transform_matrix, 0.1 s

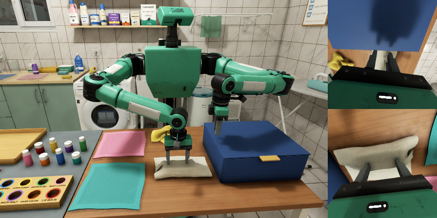R 577 -18 854, -1 1 -100, 1 -100 -1, 70. L 542 155 983, -2 -1 -100, 99 -13 -2, 30. Base. Camera 1259 -113 1391, -92 5 -39, 6 100 0
right matrix: 1.000 0.005 -0.007 0.577 0.006 -1.000 0.006 -0.018 -0.007 -0.006 -1.000 0.854; gripper: 0.070
left matrix: 0.134 0.991 -0.016 0.542 0.991 -0.134 -0.006 0.155 -0.008 -0.015 -1.000 0.983; gripper: 0.030
base: 0.000 0.000 0.000

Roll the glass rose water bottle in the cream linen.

right matrix: 1.000 0.006 -0.008 0.575 0.006 -1.000 0.007 -0.018 -0.008 -0.007 -1.000 0.853
